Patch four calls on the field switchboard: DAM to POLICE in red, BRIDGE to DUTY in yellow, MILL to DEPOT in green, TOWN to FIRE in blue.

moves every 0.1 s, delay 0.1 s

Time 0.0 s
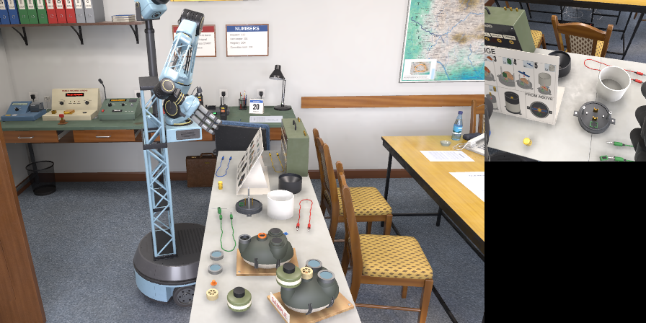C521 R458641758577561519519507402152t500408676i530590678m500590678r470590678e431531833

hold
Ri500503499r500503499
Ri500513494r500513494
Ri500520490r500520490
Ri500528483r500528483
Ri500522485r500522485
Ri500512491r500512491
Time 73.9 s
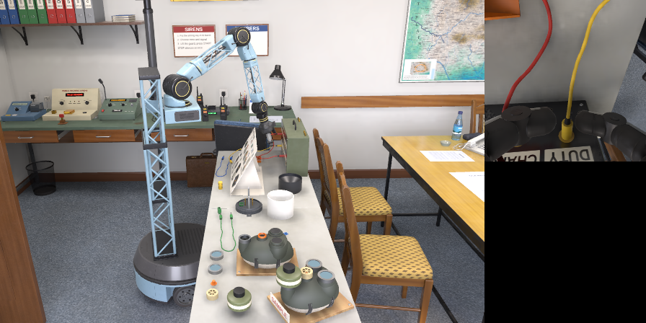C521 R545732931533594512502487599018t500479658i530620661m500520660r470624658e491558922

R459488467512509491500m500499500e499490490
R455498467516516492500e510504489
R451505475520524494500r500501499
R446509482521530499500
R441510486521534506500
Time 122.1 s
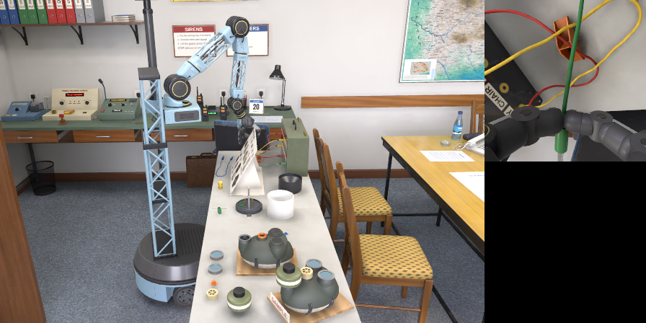C521 R518712913546587519425527560000t500487658i530600674m500508660r470597675e488537895

R522470466507533515500t500516490i500498501m500476483r500501499
R519482467506529519500m500475482r500501500
R518492468505526522500t500516489i500497501
R517502469504523525500t500517489i500497501m500474481r500499501
R516508470504521526500t500517488m500473480r500498501
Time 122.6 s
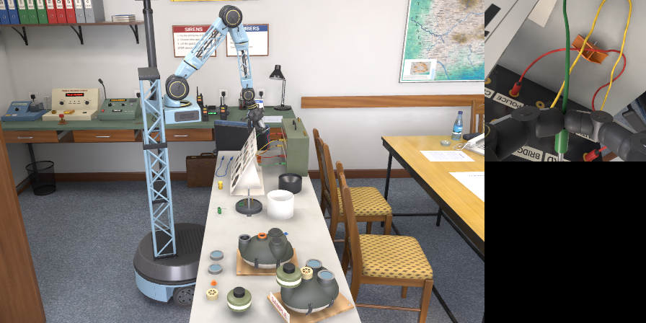C521 R526703897526596509457503590000t500487658i530598675m500508660r470598675e481526879

R519516470504520526500i500498501r500498501e528524490
R523523469503519526500r500498501e537536498
R525526474501516523500t500516489i500498501m500474481r500498501e539541501
R524522484500510514500t500513492i500496502m500479486r500496502e531535501
R518514492500504506500t500510494i500494502m500484490r500494502
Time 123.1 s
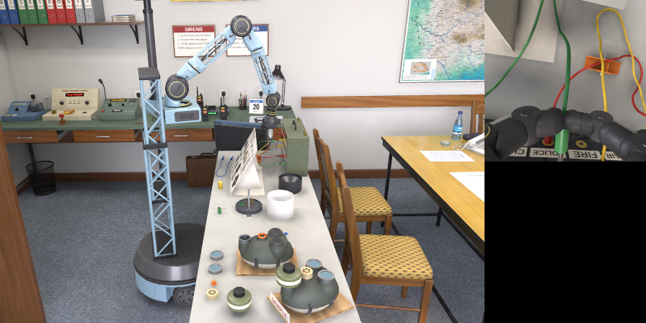C521 R538714883486598512492487599000t500487658i530594676m500508660r470595676e498542874

R508506498i500497501m500485491r500496501
Rt500509495i500500499m500486492r500499500
Ri500503499r500503499
hold
R501499500t500508495m500487492
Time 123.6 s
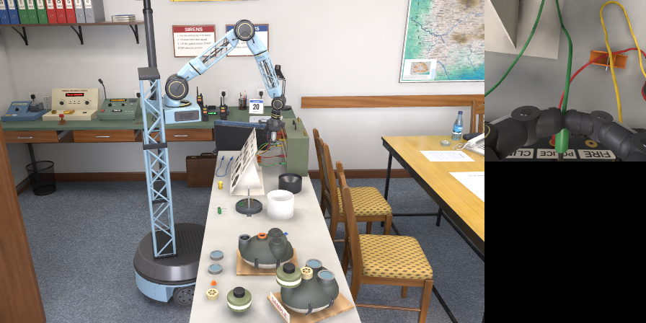C521 R540716882485598512493487599000t500487659i530593677m500508661r470593677e500544874

R504497501t500507495i500501500m500489493r500501499
R506494501t500506497m500491495r500501499
R508493501t500504498i500505498m500494497r500506497
R508495500i500508496r500509496
R508500501i500510495r500510495
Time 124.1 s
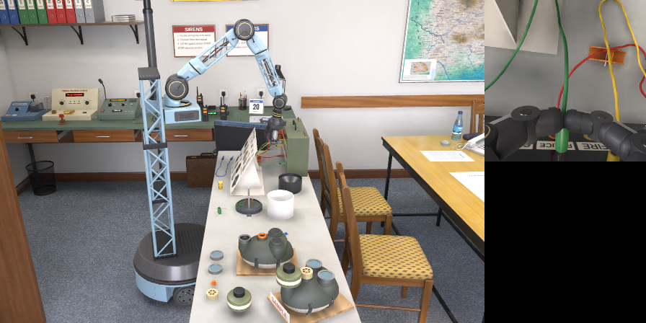C521 R543713883485598512493487599000t500487659i530596676m500508661r470596675e499544875

R507505501i500508496r500508496
R506507501i500505497
R506506501
R505502500
R503499500
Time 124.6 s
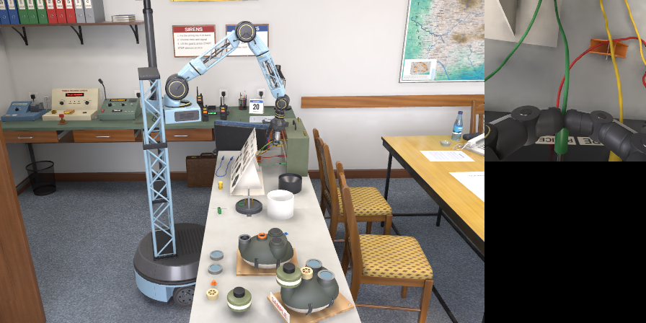C521 R546716883485598512493487599000t500487659i530606671m500508661r470606671e501547875

hold
hold
hold
R501500500500500499500i500501500
R501501500500499497500i500503498r500504498
R501502501500499496500i500505497r500505497
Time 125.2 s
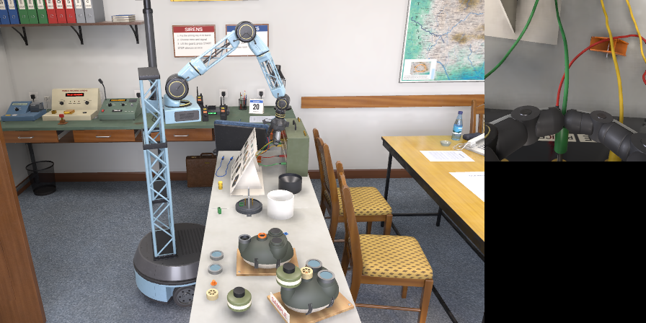C521 R547715883486598512493487599000t500487659i530607670m500508661r470606671e501547875

R501502502500499496500i500505497r500505497
R502502502500499496500i500504497r500504497
R502502501500499496500i500503498
R504501500501499495500m500493496r500502498
R508500500501499493500r500502499
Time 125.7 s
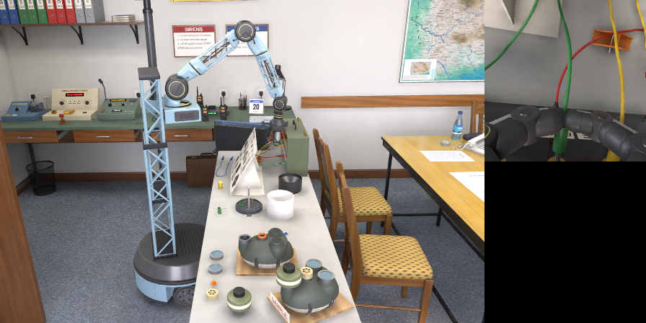C521 R547717884493599512490488599000t500487659i530614666m500508661r470613666e500545873

R510500500500498492500i500501499r500502498
R511500500500498493500i500502499r500502499
R512501500500499494500t500505497
R515500500501499495500m500492495
R516501500i500503498m500491495
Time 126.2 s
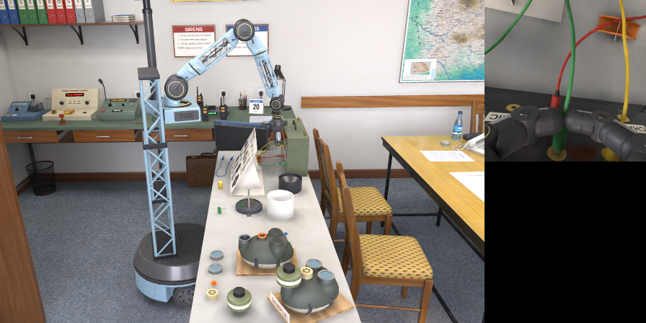C521 R551716884504599513486488598000t500486659i530616664m500509661r470616664e500544869

R515501500t500506496m500490495
Rt500507496m500489495r500499501
hold
R511501500i500501499m500488494
Rt500508495m500487493r500500499
R510501500r500501499
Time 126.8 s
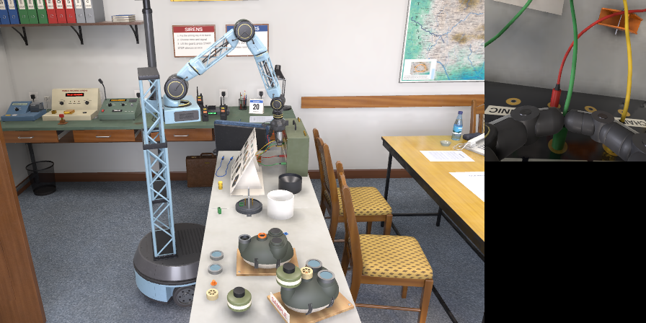C521 R552716884504599513486488598000t500486659i530617664m500509660r470615665e500544869

R507501500t500505496i500505496m500492495r500504497
R504501500500500500500t500498498i500508493m500502498r500507494
R501500500t500493500i500509492m500509500r500508493
R499499499t500492500i500505496m500510501
R495494499t500493500i500505496m500509501
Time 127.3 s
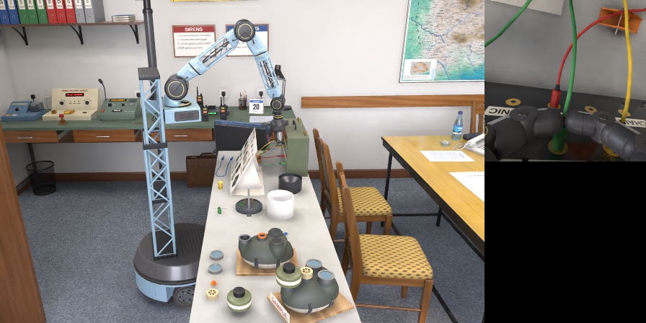C521 R552716884504599513487488598007t500484658i530620661m500513659r470622659e500544869

R488488499499499500500i500504496m500504500
R479478501499497498500t500499500m500501500
R470472505499494494500i500503497
R464472515497488487500i500503497
R461478526495481481500
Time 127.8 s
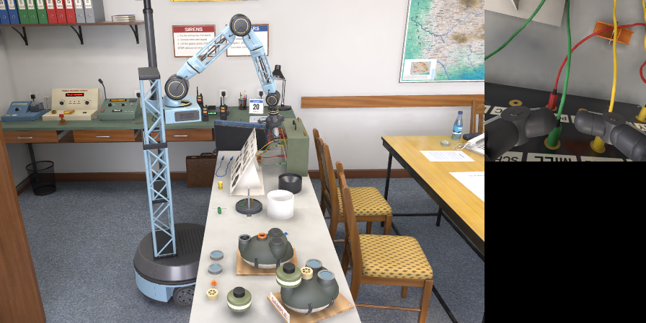C521 R543707885510599512480490597017t500479658i530622660m500519660r470624657e489531868

R460487536493475480500i500505496
R462495538491472482500e482489534
R461505537491472485500i500503497e492499540
R457515534492473490500e503510538
R453525529493474496500e512518534
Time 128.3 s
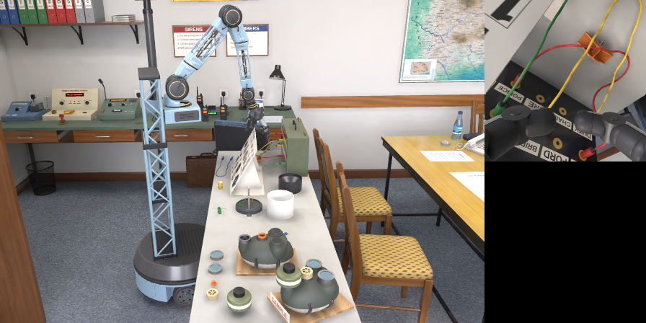C521 R523704902535593510439515578017t500479658i530625657m500519660r470624657e481527884

R452531522494477501500e517524531
R450534516495481506500
R448533512493483510500
R446530509491485513500
R443526506489486515500
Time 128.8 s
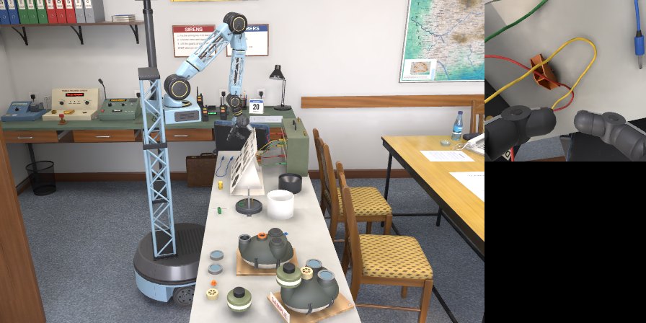C521 R497720912525596510414517548017t500479658i530625657m500519660r470624657e487539903

R442522501489487516500
R443518498489488516500
R448514497490490515500
R458510498491492512500
R471507498494495508500
